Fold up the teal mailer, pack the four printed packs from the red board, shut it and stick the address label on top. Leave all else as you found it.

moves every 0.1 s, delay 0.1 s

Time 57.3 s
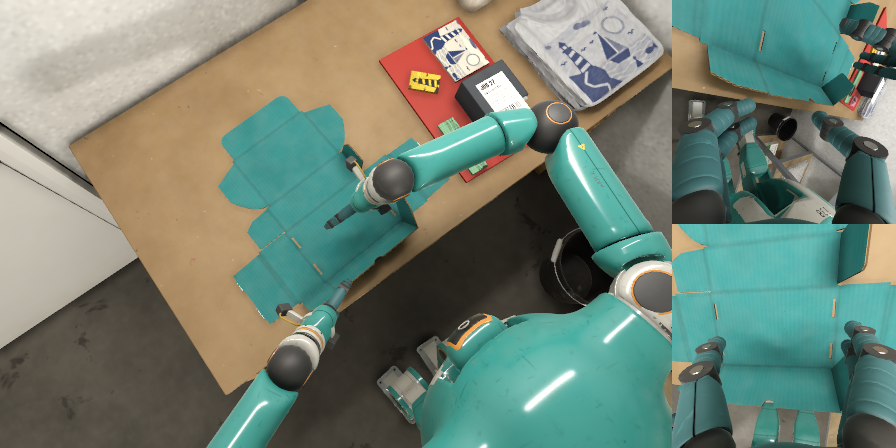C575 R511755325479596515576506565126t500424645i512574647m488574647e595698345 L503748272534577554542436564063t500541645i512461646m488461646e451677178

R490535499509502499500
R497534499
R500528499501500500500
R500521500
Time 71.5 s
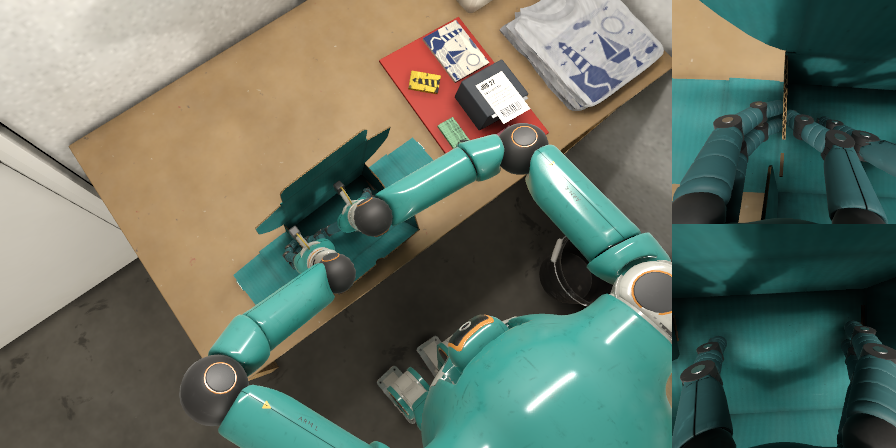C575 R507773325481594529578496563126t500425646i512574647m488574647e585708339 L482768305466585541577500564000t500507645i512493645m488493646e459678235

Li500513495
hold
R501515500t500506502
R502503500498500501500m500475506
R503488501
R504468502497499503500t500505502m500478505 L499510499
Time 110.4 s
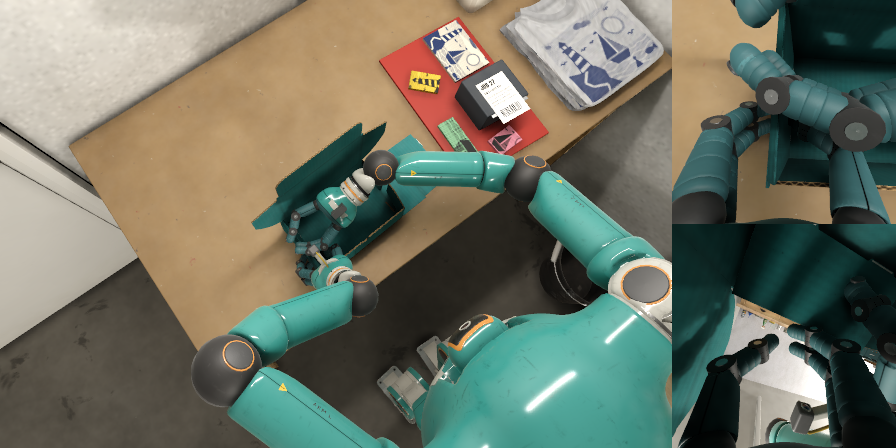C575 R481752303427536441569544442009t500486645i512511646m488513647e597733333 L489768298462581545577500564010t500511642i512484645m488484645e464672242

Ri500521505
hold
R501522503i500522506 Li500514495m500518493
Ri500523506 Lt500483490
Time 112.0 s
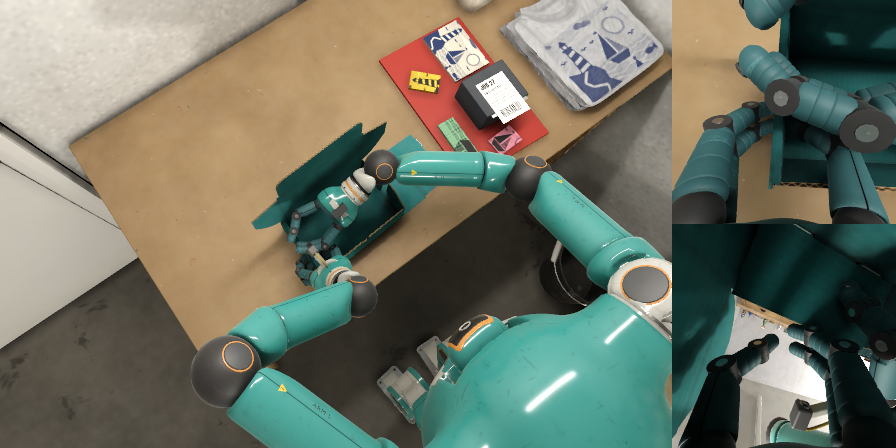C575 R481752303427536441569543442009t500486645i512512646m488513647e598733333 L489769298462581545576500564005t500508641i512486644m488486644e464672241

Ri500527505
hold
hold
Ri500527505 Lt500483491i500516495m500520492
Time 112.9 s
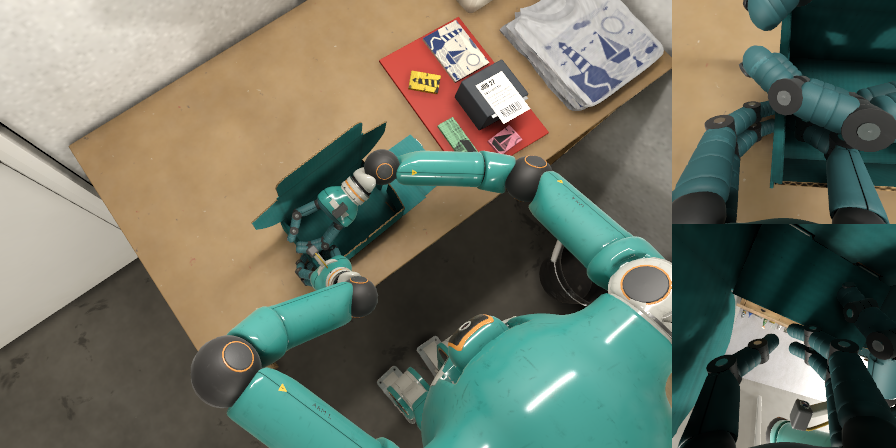C575 R481752303427536441569543442009t500486645i512512647m488513647e598733333 L489768298461580545576501565003t500507642i512487645m488487644e464672241

hold
Ri500529504 L499501501
hold
hold
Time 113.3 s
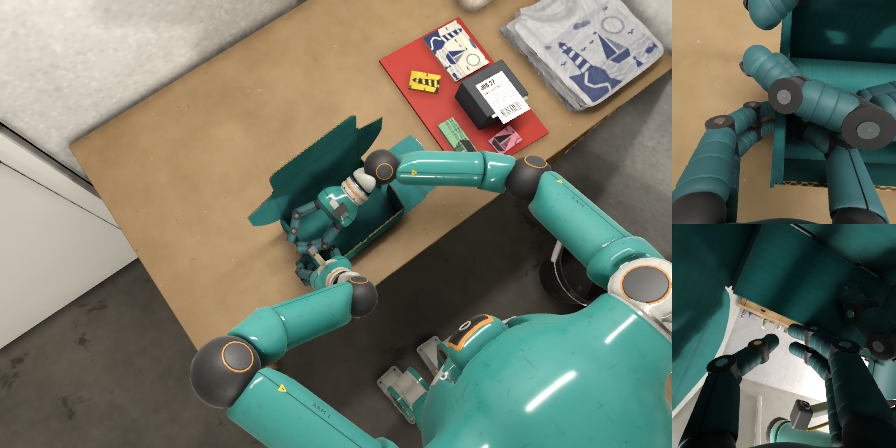C575 R481752303427536441569544442009t500486645i512512646m488513647e598733333 L489768297461580545576501564004t500508642i512487645m488487644e464672241

hold
Lt500489495i500509497m500512496
L501502503500500499500t500498499i500502499m500502499
L503503503500501498500t500501500i500499500m500499500
Lt500502500i500498500m500498500
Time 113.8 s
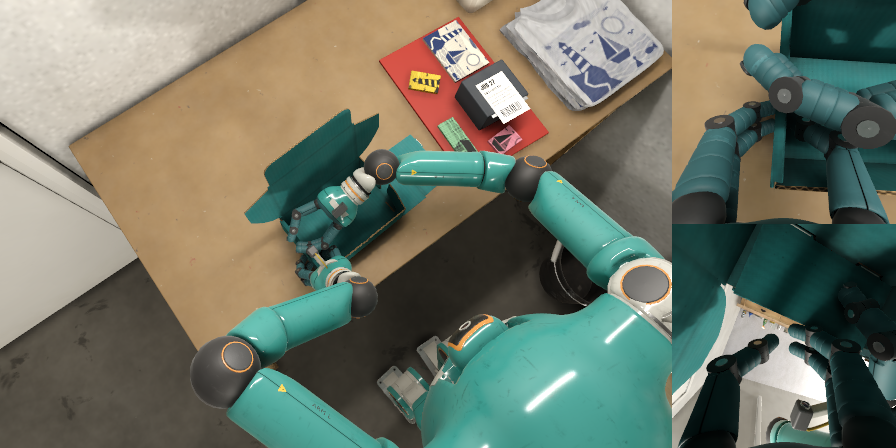C575 R481752303427536441569544442010t500486645i512513647m488513647e598733333 L489768297461581545576501565005t500508643i512486645m488486645e464672241

L501503502t500503500i500499500
R500522500 Lm500501499
Ri500528505
Li500502499
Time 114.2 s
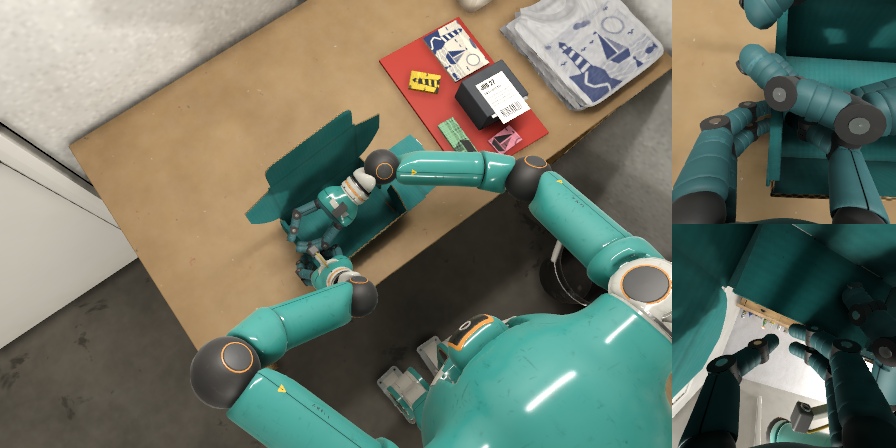C575 R481752304427536441569544442010t500486645i512513647m488513647e598733333 L490768298463581546577499564012t500510642i512482646m488482646e463672241

Li500503499m500503499
hold
Li500504499m500504499
Li500504498
Lm500505498
Li500504498
Li500505499m500505498
Ri500527505
hold
Lt500502503i500497501m500497501
Lm500496502
Lt500501503i500496501
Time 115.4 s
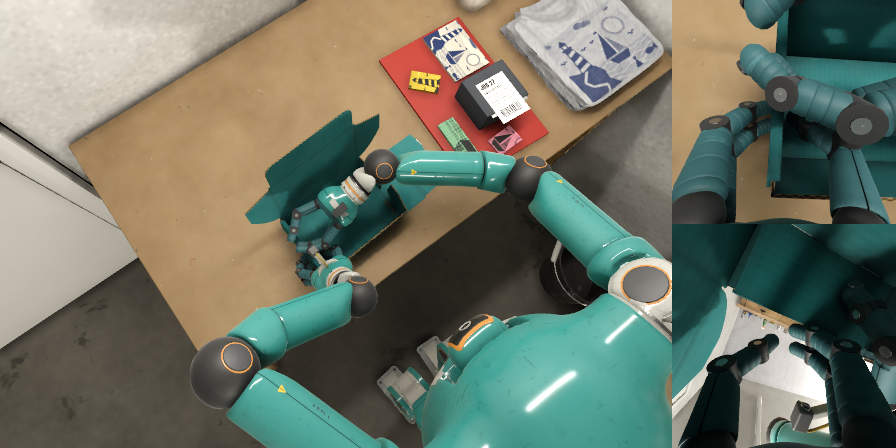C575 R481752304427536441569543442010t500486645i512513647m488513647e598733333 L490768298463581546577499564014t500512644i512481646m488481645e463672241

Lt500497501m500498501
Lt500496500
Lt500495500
R501522500 Lt500495500
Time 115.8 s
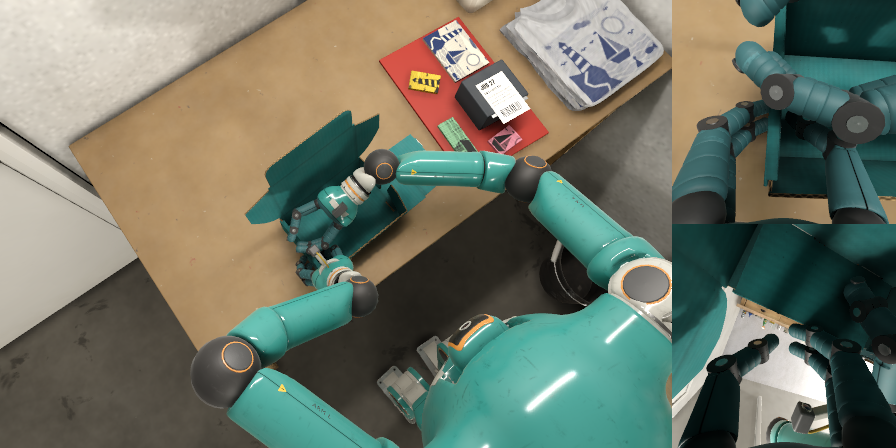C575 R481752304427536441569543442010t500486645i512513647m488513647e598733333 L490769298463581546577499564014t500510645i512479646m488479646e463672241

Lt500498499i500501500m500502500
Lt500493496i500507498m500508498
Lt500498500i500504500m500505500
Li500504500m500499500
Ri500527506 Lt500496498i500503499m500504499
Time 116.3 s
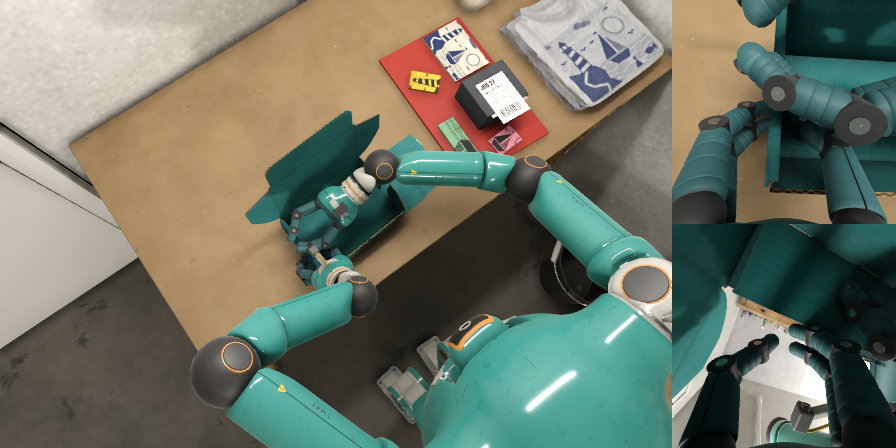C575 R481752304427536441569544442010t500486645i512513647m488513647e598733333 L490769298463581545577499564007t500505645i512481646m488481646e463672241

Lt500487492i500510496m500511496
Lt500480487i500516493m500518493
Lt500482489i500515494
Ri500526504 Lt500482489i500516495
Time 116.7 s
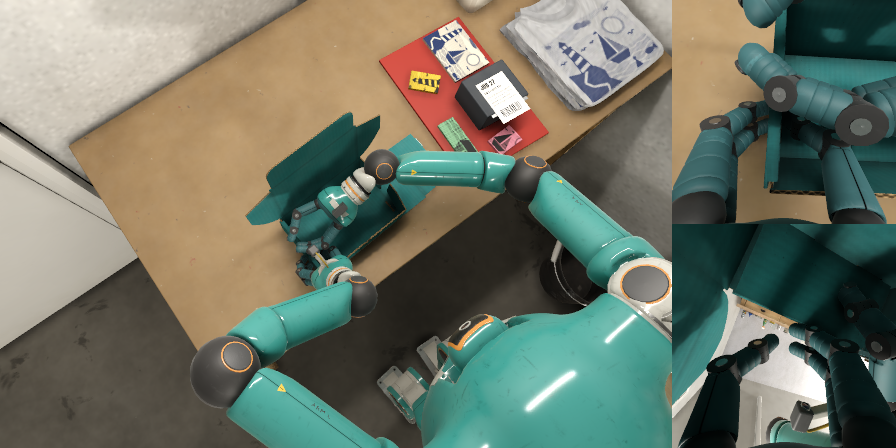C575 R481752304427536441569544442010t500486645i512513648m488513647e598733333 L489769298463581545577499564004t500504644i512482645m488482646e463672241

R500522500
hold
R501522500
Ri500526504
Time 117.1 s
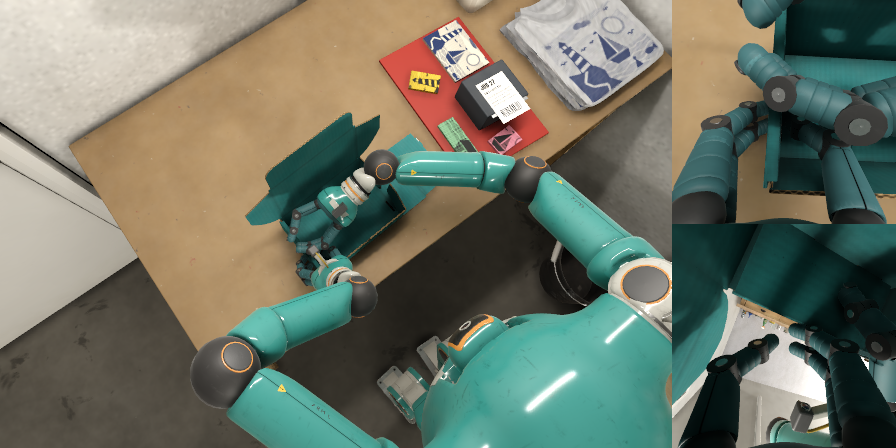C575 R481752304427536441569544442010t500486645i512513648m488513647e598733333 L489769298463581545577499564004t500504644i512483646m488483646e463672241

Ri500526504
hold
Ri500526504
R500518500 Lt500483490i500514495m500515495
R499509500502500498500 Lt500484491i500513495m500514495
R500501501503499498500i500526504 Lt500485492m500513496
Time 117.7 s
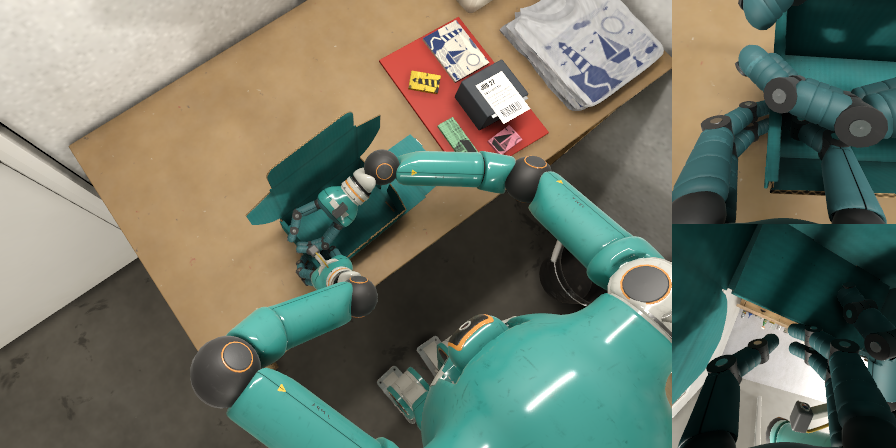C575 R481753304427536441569543442010t500486645i512513647m488513647e598733333 L489769298463581545577500564004t500504644i512483646m488483646e463672241

R505498503 Lt500486492i500512496
R515496509502499499500i500519502 Lm500512496
R525494517i500511501 Lt500486492i500511496
R532492524504499500500i500504500 L499503500
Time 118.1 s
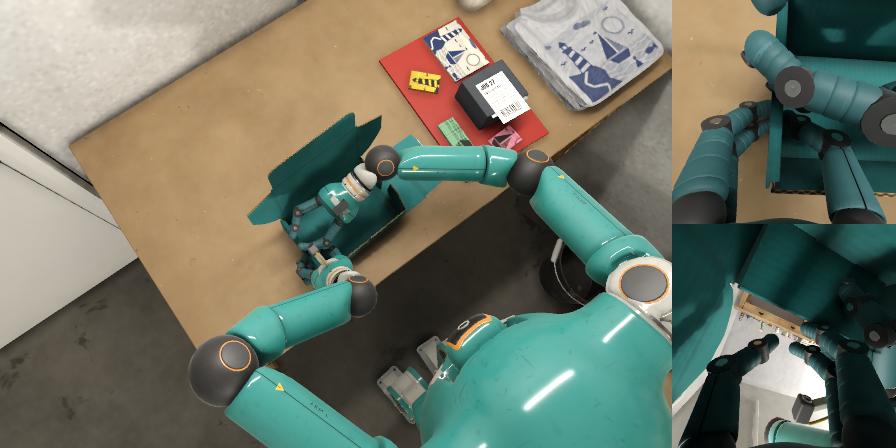C575 R483750306429540442570544444018t500486645i512530650m488513647e600730336 L489769298463581546577499564004t500504644i512483646m488483646e463672241

R537491524510495504500i500485498 L500509499
R538492522516490508500i500480496 L500512499
R536496517521487512500i500481496 L500512499
R531498513524485515500
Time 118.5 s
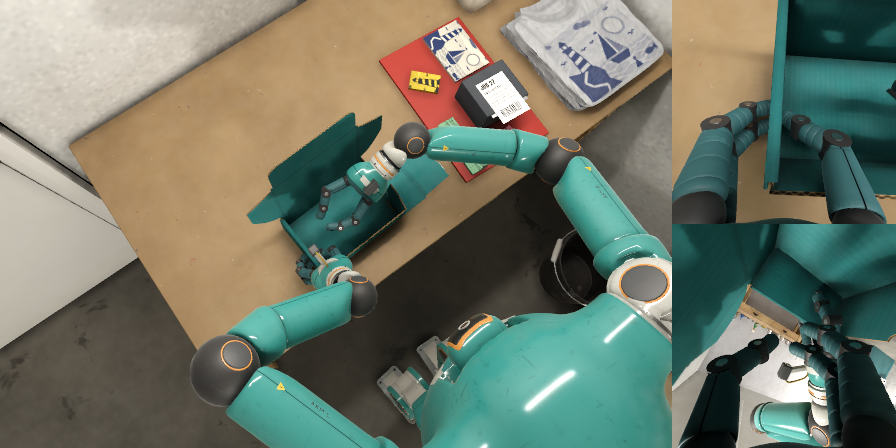C575 R499746316431544443571555456015t500486646i512524649m488513647e613727341 L489769299462580546577499564004t500503643i512483645m488483646e463673241

R530498512525484516500
R529498511525484516500
R526498510523485514500
R521498508520487512500
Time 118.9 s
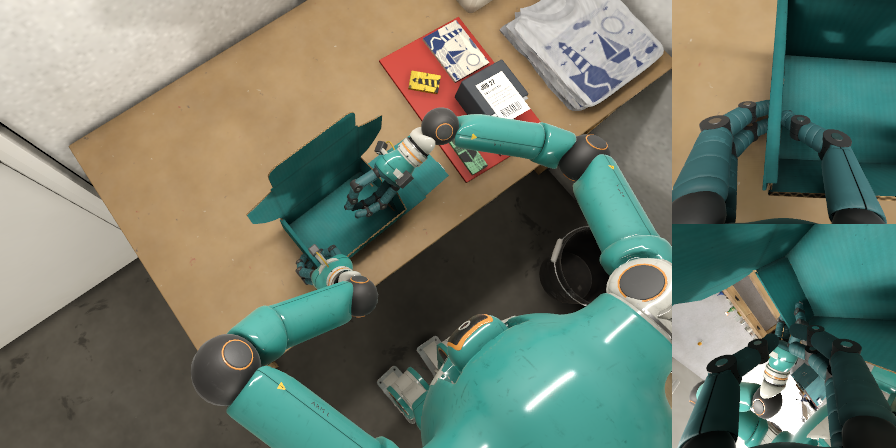C575 R513745321432548444559580497010t500486646i512514647m488513647e625726342 L489769299462580546577500564004t500503643i512482645m488482645e463673242

R517499507516490510500
R514499506512492508500
R510500505509494506500
R506500504506496504500
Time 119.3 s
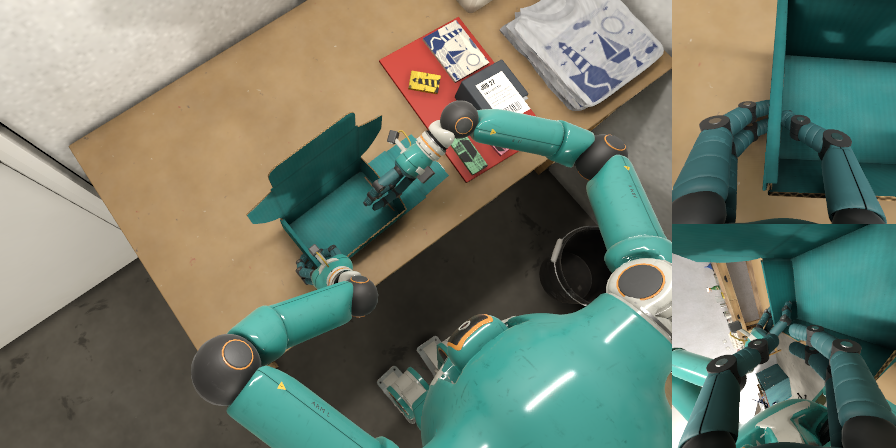C575 R521744324433551445544586527010t500486646i512514647m488513647e632726342 L489769299462580546577500564004t500503643i512482645m488482645e464673242

R503501502
Lt500488494i500511497
hold
hold
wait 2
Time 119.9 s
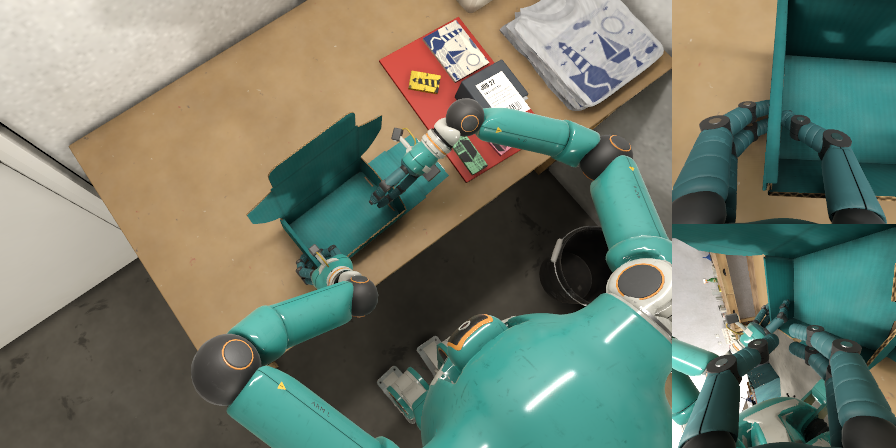C575 R523744325433551446539586533010t500486646i512514647m488513647e634725342 L489769299462580546577500564004t500503643i512482645m488482645e464673242

R498501501
R498502501
hold
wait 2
R509501509502500497500t500493500i500506500m500507500
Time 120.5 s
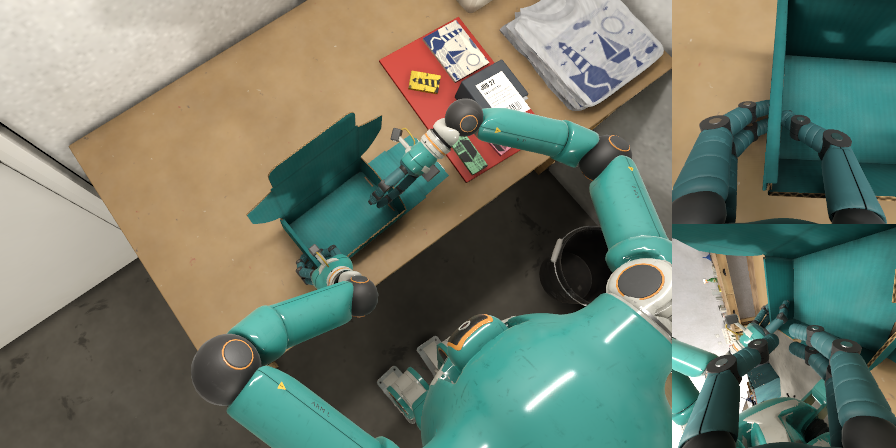C575 R523744325433551446539586533010t500486646i512514647m488513647e634726342 L489769299462580546577500564004t500503643i512482645m488482645e464673242

R520502519505500494500t500485500i500515500m500515500
R528502526507500492500t500478500i500522500m500523500
R534503531508500490500t500475500i500526500m500526500
R540504536509500488500
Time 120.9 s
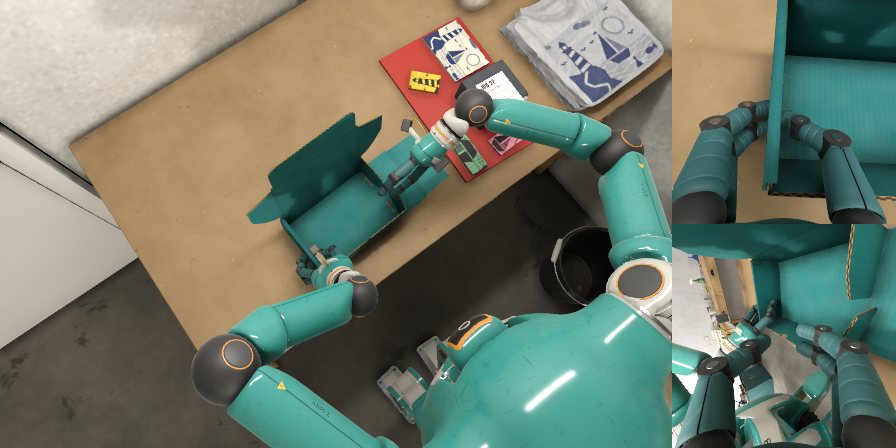C575 R531745332437559450546580538035t500473646i512525647m488525647e638721343 L489769299462580546577500564004t500503643i512482645m488482645e464673242

R542506539510500486500
R537511539511500485500
R529516537511500486500
R519521530509500488500
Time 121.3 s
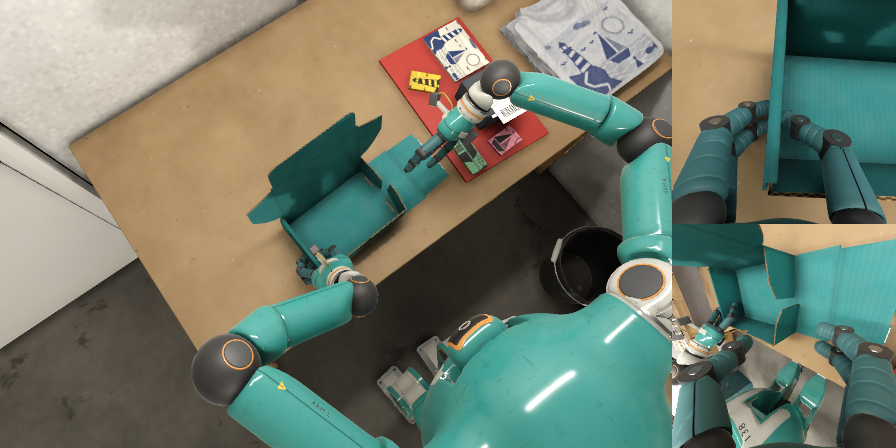C575 R548748349451577460560563549070t500456646i512543647m488543647e646711345 L489769299462580546577500564004t500503643i512482645m488482645e464673242

R512524522507500490500
R505529512505500493500
R501531505
R499528502
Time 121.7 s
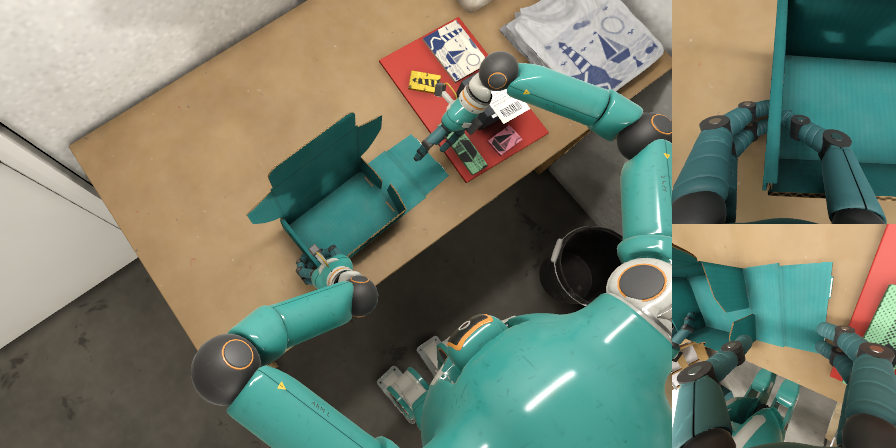C575 R555758359463588469568548555071t500455646i512544647m488544647e644710345 L489769299462580546577500564004t500503643i512482645m488482645e464673242

R499522501
R499518500
R499515500
R499509500
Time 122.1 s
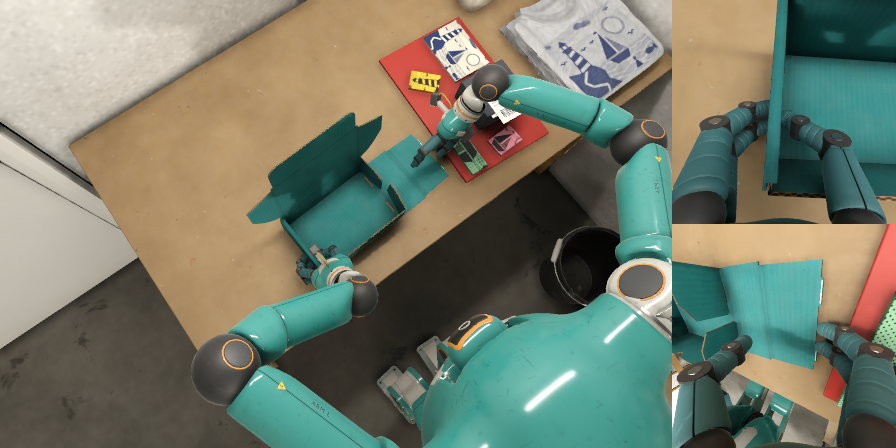C575 R555768359463588470568548556071t500455646i512544647m488544647e643714344 L489769299462580546577500564004t500503643i512482645m488482645e464673242

R499504501500500501500
Rm500502500
hold
R498503500i500502500m500503500
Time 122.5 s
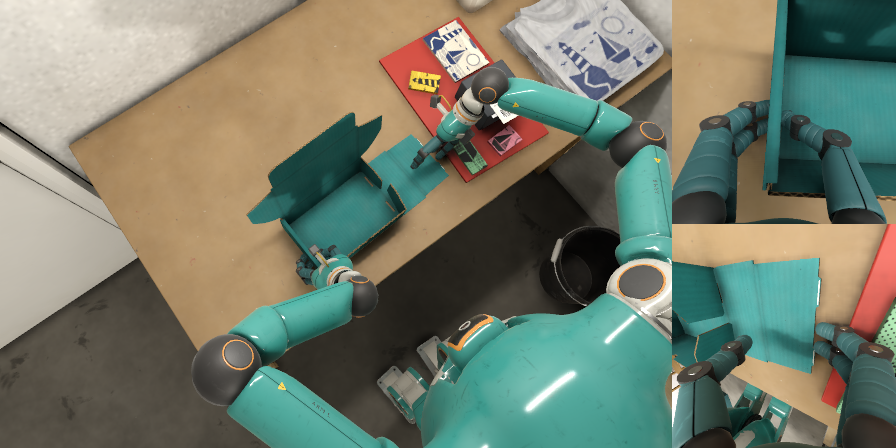C575 R555770359463588470568548556069t500455646i512542646m488542646e644715344 L489770299462580546577500564004t500503643i512482645m488482645e464673242

R496501500499500501500i500503501m500504501
R494500499498500502500
R493499498498500503500m500504501
R493500496498500503500i500502500m500503500
R494501496498500502500
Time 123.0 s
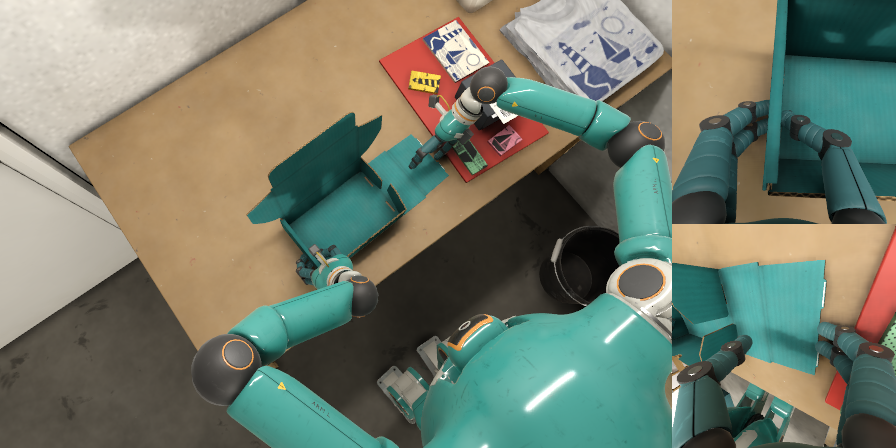C575 R553769359461587469567550555072t500455646i512545647m488544647e643715344 L489770299462580546577500564004t500503643i512482645m488482645e464673242

R495501497497500502500
R496499498497500503500i500498500m500499500
R497496498m500497500
R497492499497500504500i500495500m500496500
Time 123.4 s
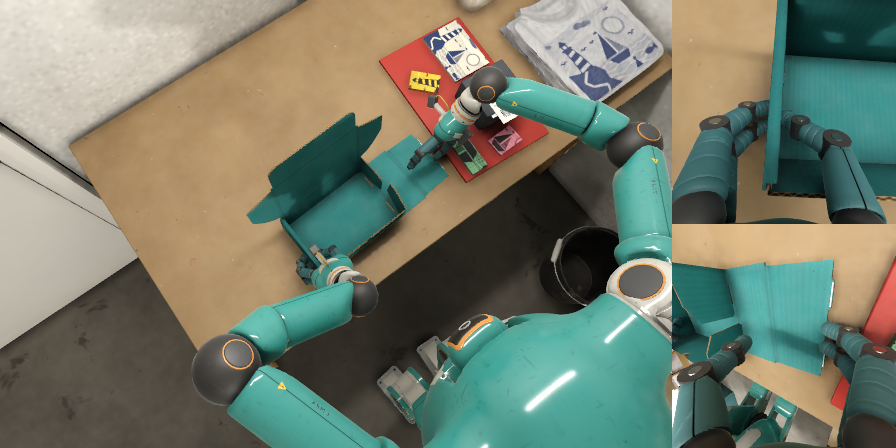C575 R552768358459585467566552554076t500455646i512548647m488549646e643716344 L489770299462580546577500564004t500503643i512482645m488482645e464673242

R497489499496500505500m500495501
R497488498495500506500i500493500m500493501
R496486497494499508500i500492500m500492501
R494485496492499510500i500490500m500490500
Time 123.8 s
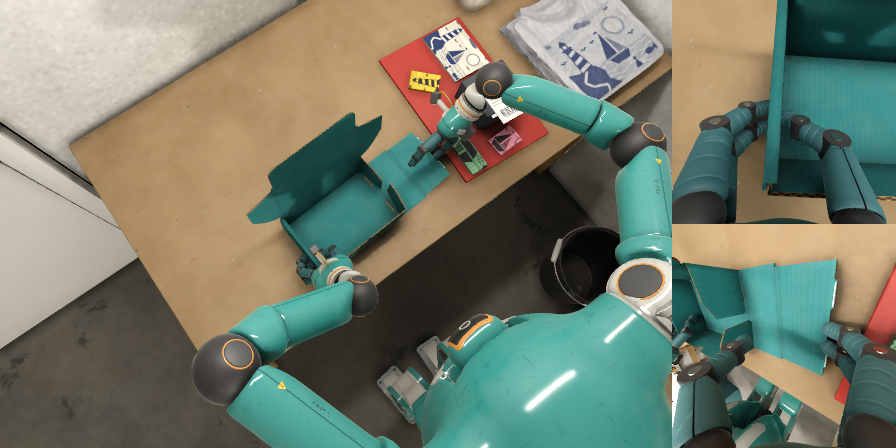C575 R552764358455582464563558551077t500455646i512549646m488550646e644715344 L489769299462580546577500564004t500503643i512482645m488482645e464673242

R491484494491500511500i500489500m500489500
R486483490492500509500i500488500m500488500
R481485484494500507500i500487500m500487500
R476489478i500487500m500486501
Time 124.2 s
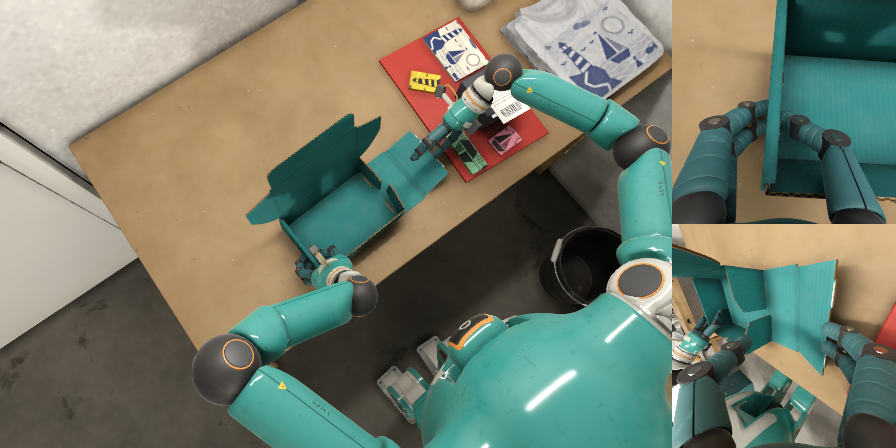C575 R551756357446572457556569546076t500455646i512549646m488549646e646716343 L489770298462580546577500564004t500502643i512481645m488481646e463673242

R474497473497499503500i500489500m500488501
R474507470498499501500m500495502
R477513471499500499500i500504502m500504503
R479518474i500510503m500511503
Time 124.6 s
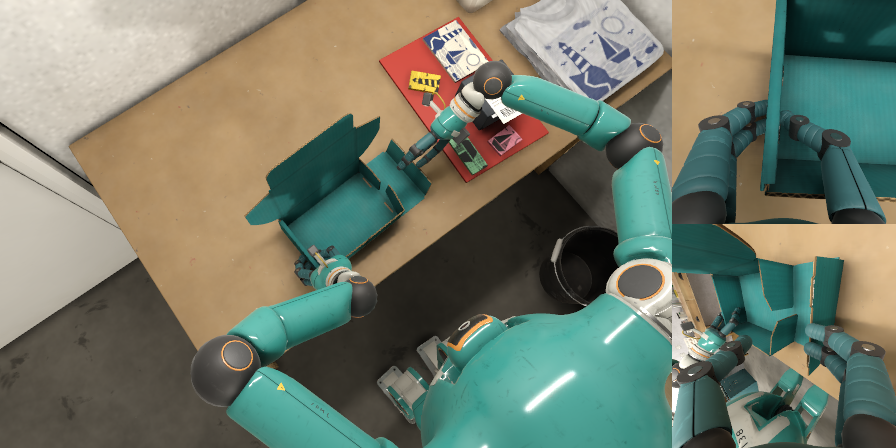C575 R542752348444570456554571545057t500455646i512530645m488528645e642717344 L489770298462580546577500564004t500502643i512481646m488481646e463673242

R481522479i500515503m500516503
R484524484i500514501m500520502
R488518490500500500500m500514500
R499504500i500506499m500511499
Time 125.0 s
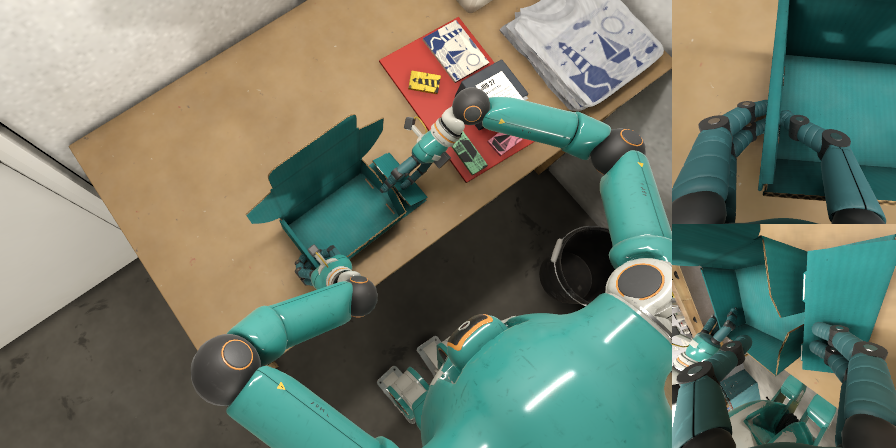C575 R534760338445571456555571545067t500455646i512540647m488539648e637722343 L489770298462580546577500564004t500502643i512481646m488481646e463673242

R509489509i500502500m500509499
R516484516m500507499
R520489519500500499500i500499500m500504499
R521497521501500499500m500498500
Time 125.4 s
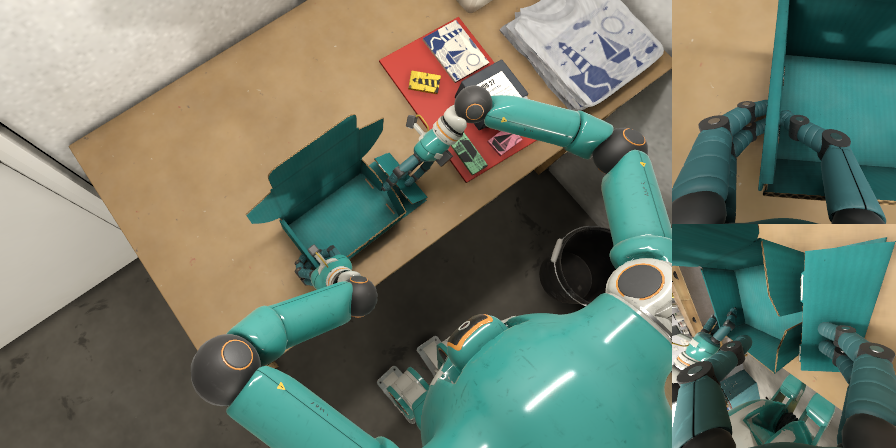C575 R538757342445571456555570545075t500455646i512545647m488550647e641719343 L489770298462580546577500564004t500502643i512481646m488481646e463673242

R520505520501500499500m500495500
R516511516501500498500m500494500
R510516511501500498500
R503520505501500498500
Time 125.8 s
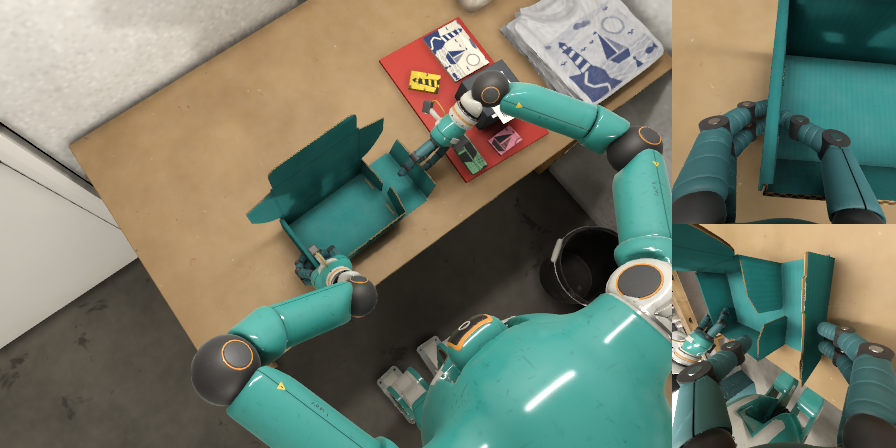C575 R545758349447573457557568546073t500455646i512544647m488547647e644718343 L489770298462580546577500564004t500502643i512481646m488481646e463673242

R498519501
R497512500
R499505500
hold
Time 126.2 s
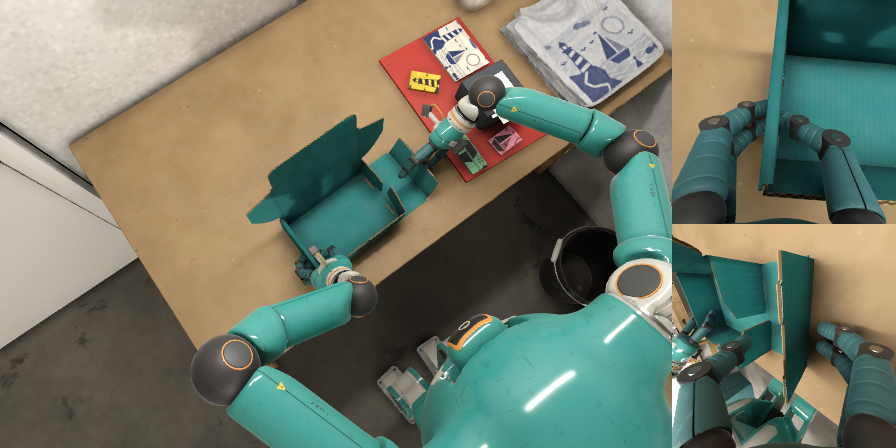C575 R546765350448574458558567547072t500455646i512544647m488545646e643720342 L489770298462580546577500564004t500502643i512481646m488481646e463673242

hold
R496505493
R492508486500501499500
R491507487
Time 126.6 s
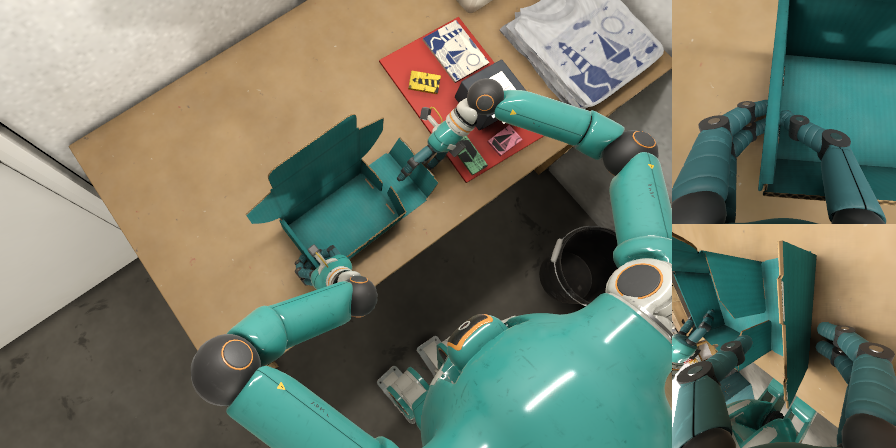C575 R545767347448574458558567547072t500455646i512544647m488545646e643721342 L489770298462580546577500564004t500502643i512481646m488481646e463673242

R492503493500501500500
R494501496
R495500497499500502500
R497498499497500504500i500498500
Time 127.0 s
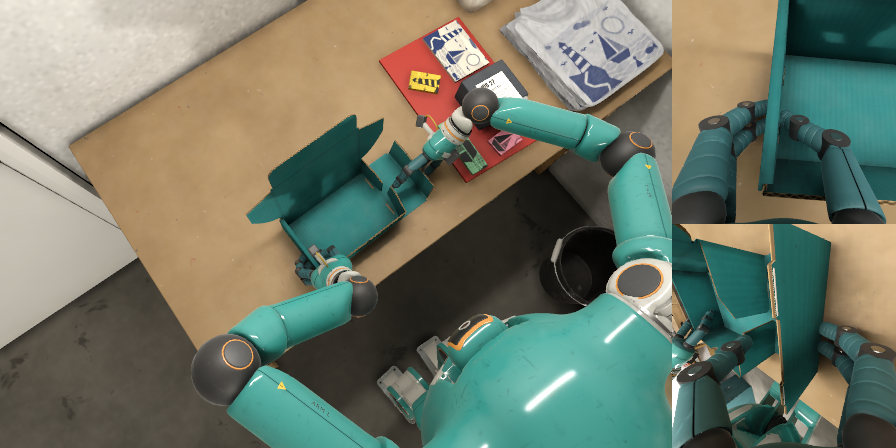C575 R542767345448575459559566546074t500455646i512546647m488546646e643722342 L489770298462580546577500564004t500502643i512481646m488481646e463673242

R498495500496500504500i500497500m500497501
R498491500496500504500i500496500m500496501
R498488499497500504500i500495500m500495501
R496486498497500504500i500494500m500494500
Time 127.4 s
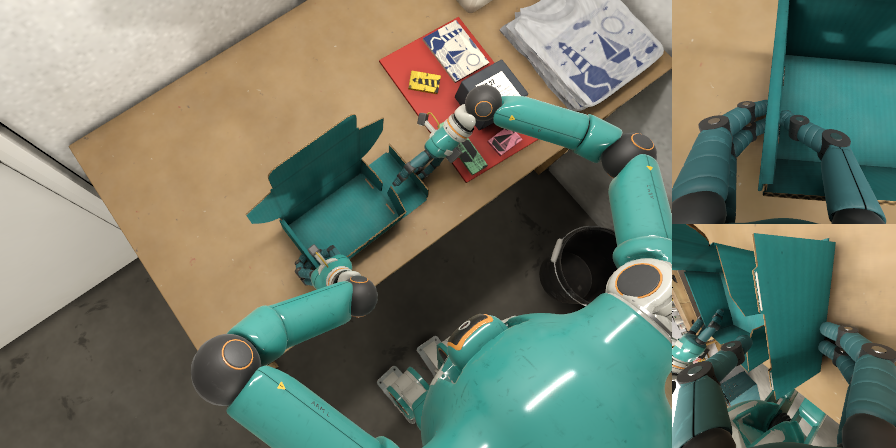C575 R542764345444570456556571543075t500455646i512547646m488547647e643722341 L489770298462580546577500564004t500502643i512481646m488481646e463673242

R494483497m500494500
R491481494498500502500i500494500m500493500
R488480492i500494500m500493500
R486481490499499502500i500493500
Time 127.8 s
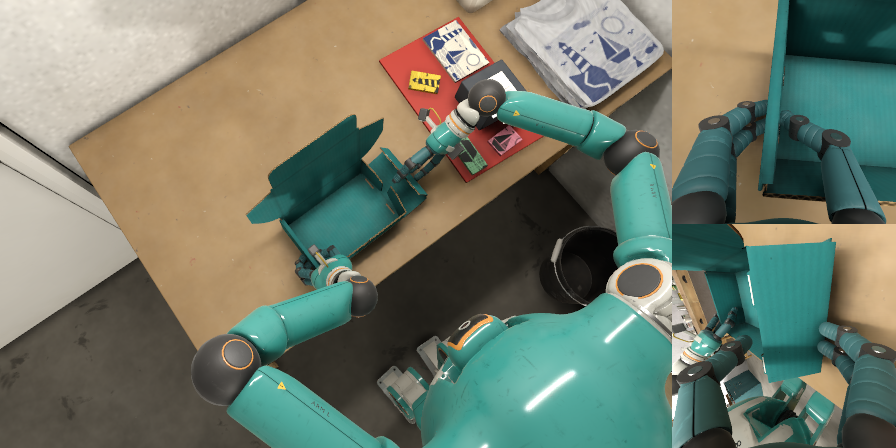C575 R541757343442568455554573542074t500455646i512546646m488546646e644720342 L489770298462580546577500564004t500502643i512481646m488481646e463673242

R484483488m500493500
R483487488
R487491491
R503494502
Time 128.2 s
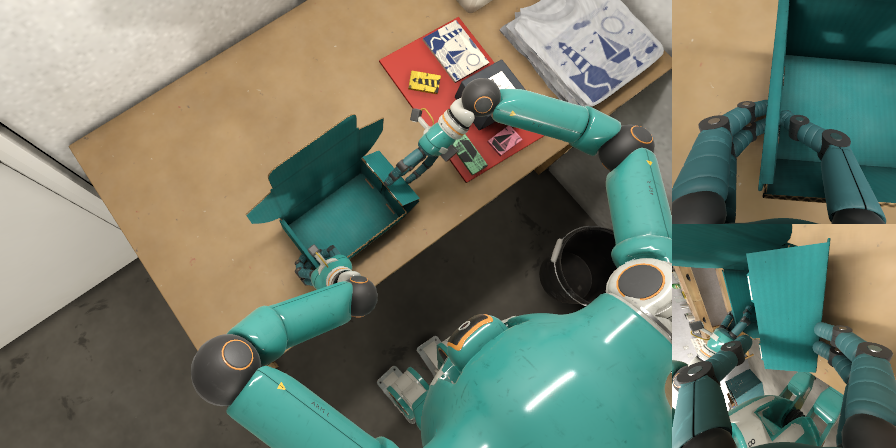C575 R535750339442568455553573542068t500455646i512541646m488541646e640718344 L489770298462580546577500564004t500502643i512481646m488481646e463673242

R519497513i500500501m500500501
R530505520499500501500i500502501m500501501
R533513522498500502500i500504500m500503500
R529515520498500502500m500503500
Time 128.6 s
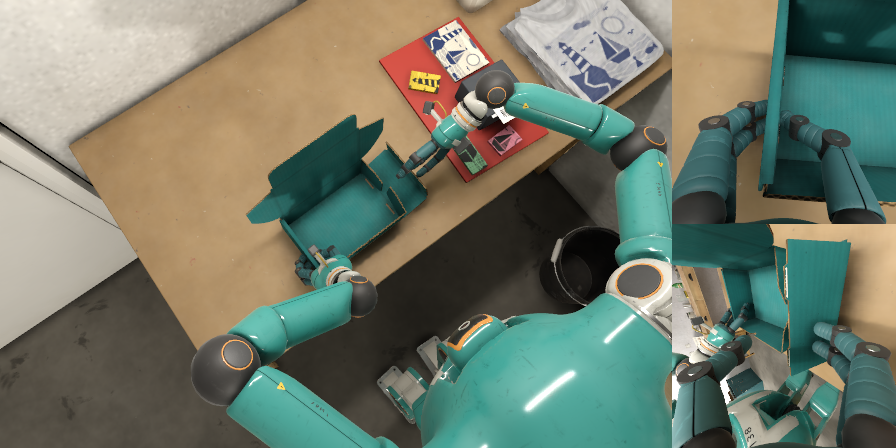C575 R544750344441567454552575541069t500455646i512541647m488541647e645717343 L489770298462580546577500564004t500502643i512481646m488481646e463673242

R522513516
R512508509m500502500
R503504504500500500500
hold
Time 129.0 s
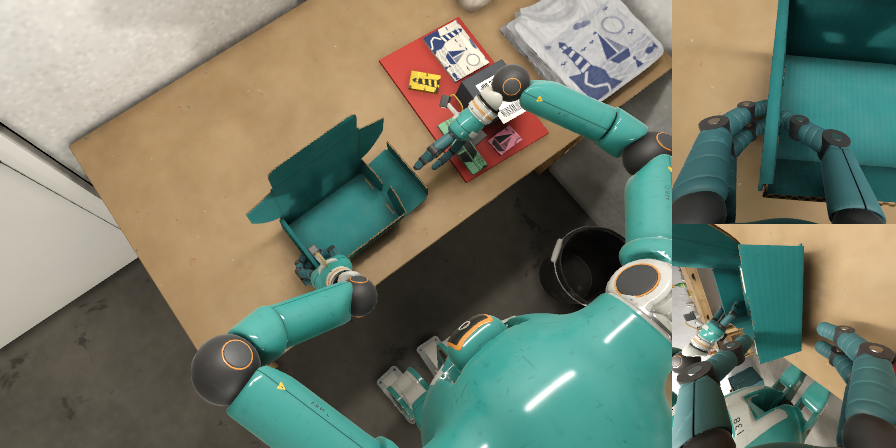C575 R552754350440565453551576540071t500455646i512544647m488543647e651718340 L489770298462580546577500564004t500502643i512481646m488481646e463673242

hold
R500504501t500504500i500496500m500496500
R501507501499500500500t500512500i500488500m500488500
R501509502i500488500
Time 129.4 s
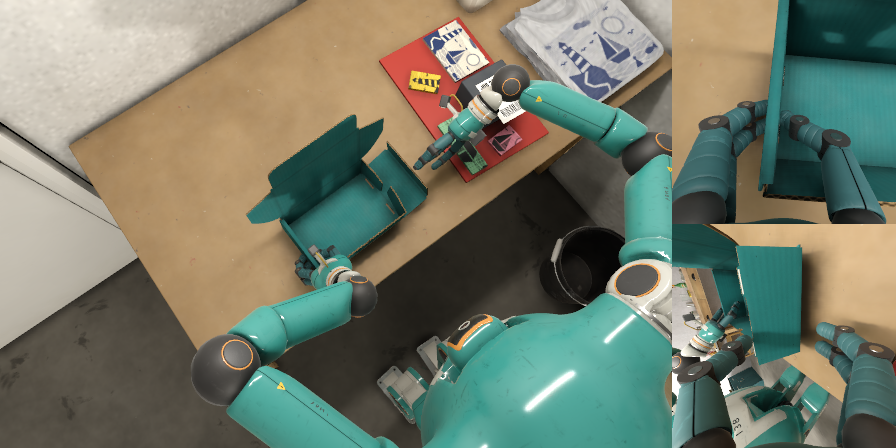C575 R552755350440565453551576540068t500457646i512542647m488542647e651718340 L489770298462580546577500564004t500502643i512481646m488481646e463673242

R500509502499500501500t500512500i500488500m500488500
R500509502t500503499i500498499m500497499
R500509502t500511497i500492498m500492498
R500509502t500502500i500499500m500498500
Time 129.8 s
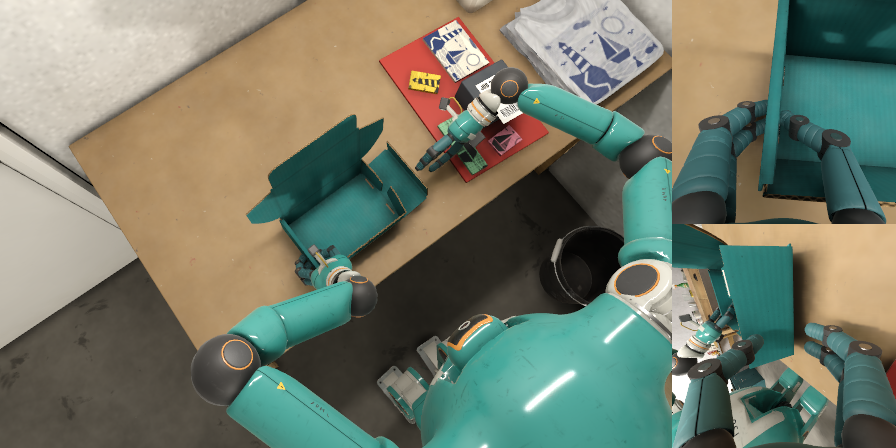C575 R552759350439564452550577539044t500469645i512531646m488530646e651721339 L489770298462580546577500564004t500502643i512481646m488481646e463673242

R501509502t500510498i500492499m500492499
R501508503499501501500t500499501i500499501m500499501
R499508501t500505499i500496499m500496499
R491509495497500504500t500497502i500501501m500502501
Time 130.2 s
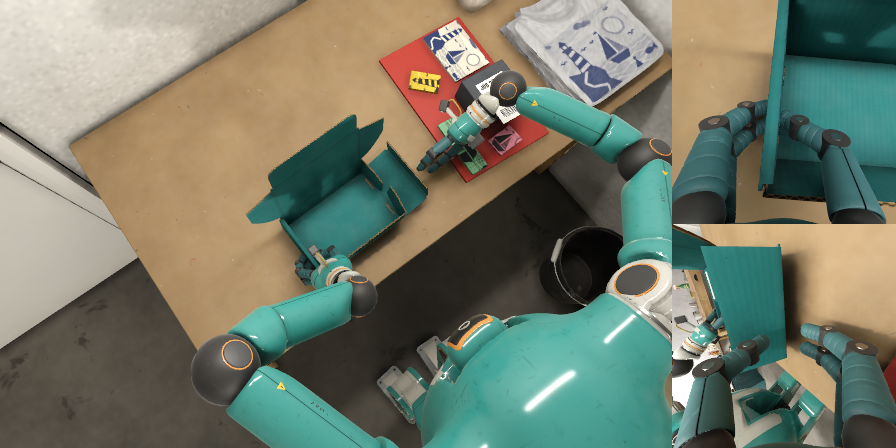C575 R553762351439563452549578538034t500475644i512526646m488526646e651722339 L489770298462580546577500564004t500502643i512481646m488481646e463673242

R483509488495500507500t500497501
R479506485495500506500m500502501
R479501485496500504500
R480494486
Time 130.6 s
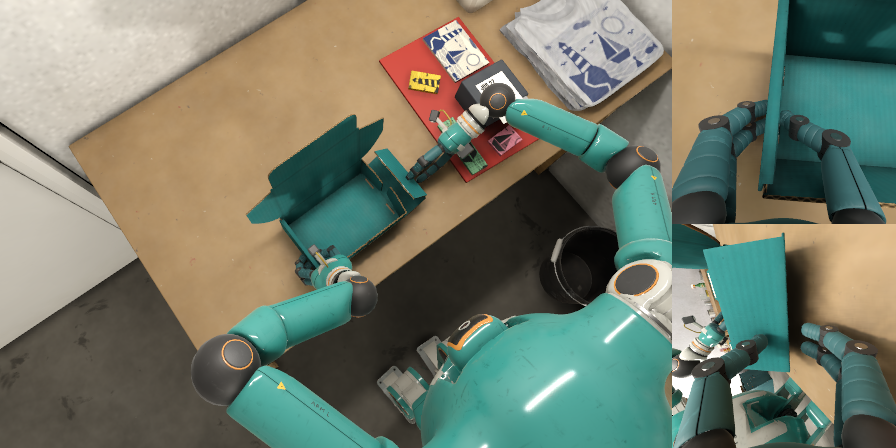C575 R546764345434554448543584533037t500473645i512527647m488527647e648728337 L489770298462580546577500564004t500502643i512481646m488481646e463673242

R483488488
R484486489502500498500
R485488489505500494500t500499501
R484492489508500490500
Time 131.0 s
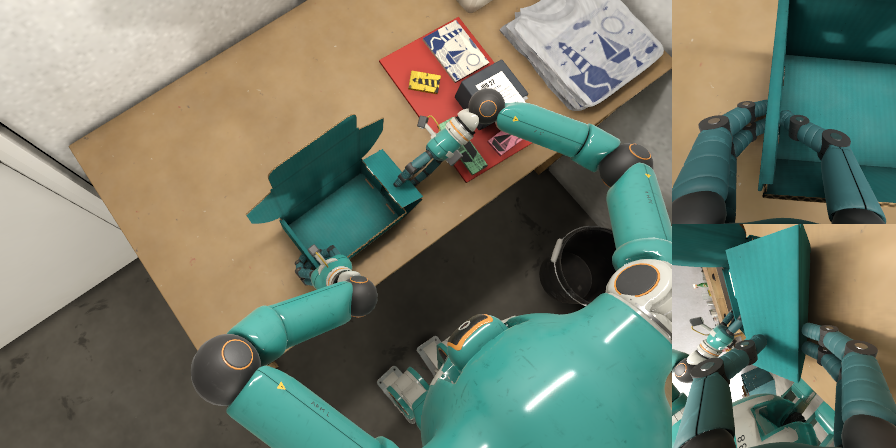C575 R539759340435556449544583534038t500472645i512527647m488528647e645728338 L489770298462580546577500564004t500502643i512481646m488481646e463673242

R485496490510500486500
R486498490513500484500t500501500m500499500
R488500490516500485500t500501499
R491502491517501489500
